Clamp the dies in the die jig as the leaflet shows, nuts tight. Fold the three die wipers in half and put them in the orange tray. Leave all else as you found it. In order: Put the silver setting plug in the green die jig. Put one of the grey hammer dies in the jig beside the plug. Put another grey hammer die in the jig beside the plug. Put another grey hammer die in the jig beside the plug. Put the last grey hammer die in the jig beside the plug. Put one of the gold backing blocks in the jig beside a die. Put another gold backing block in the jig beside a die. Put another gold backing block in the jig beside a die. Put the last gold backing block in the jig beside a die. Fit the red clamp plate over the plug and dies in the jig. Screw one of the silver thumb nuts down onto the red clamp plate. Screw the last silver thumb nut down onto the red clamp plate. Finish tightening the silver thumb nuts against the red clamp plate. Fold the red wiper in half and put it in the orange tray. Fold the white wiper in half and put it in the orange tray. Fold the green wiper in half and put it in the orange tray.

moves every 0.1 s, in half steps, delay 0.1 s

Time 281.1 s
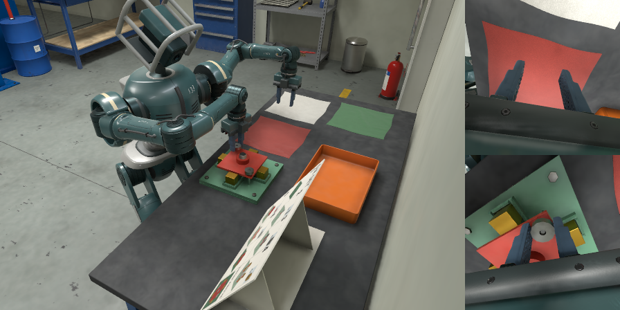C536 R503687517500600499579501561031e461634456 L558681591496600492587499450050e506640646

R502500501501608498500
R502500501501608498500
R502500501500608497500
R502500501500608497500
R502500501500608497500
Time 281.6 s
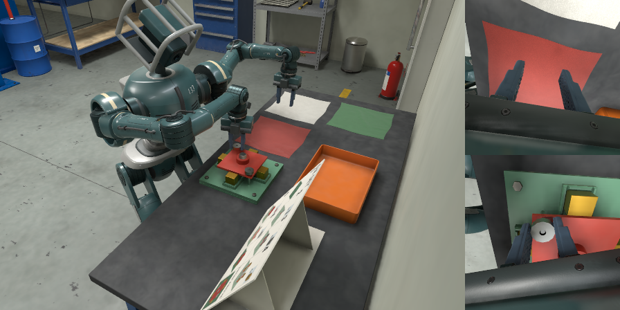C536 R503687518499600499591501459031e461630457 L558681591496600492587499450050e506640646

R502500501500608497500
R503500500500608497500
R503500500500608497500
R501500498500608497500
R501500498500608497500
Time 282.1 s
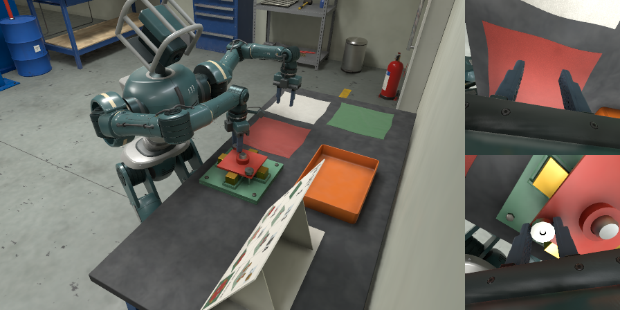C536 R503687517499600500517500401031e460625457 L558681591496600492587499450050e506640646

R501500498500608497500
R501500498500608497500
R501500498498608499500
R501500498498610499500
R501500498500610497500
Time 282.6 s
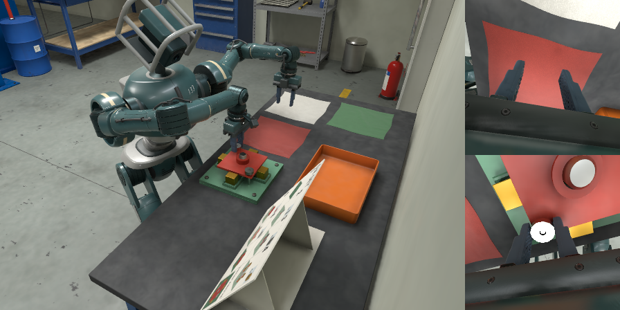C536 R503687517500600500435500424031e459621458 L558681591496600492587499450050e506640646

R501500498501602498500
R501500498501564498500
Re496486505
R503500500498504499500
hold
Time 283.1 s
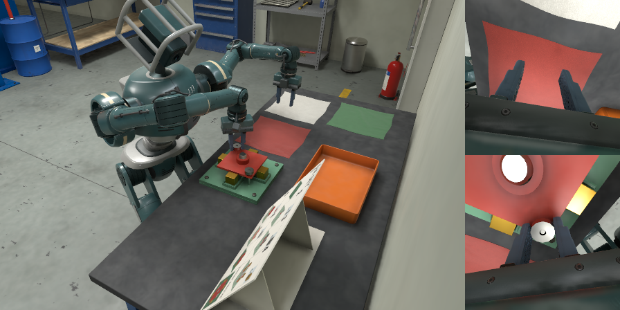C536 R503687517499600500402499483031e458615461 L558681591496600492587499450050e506640646

hold
R503500500501500498510
hold
hold
hold
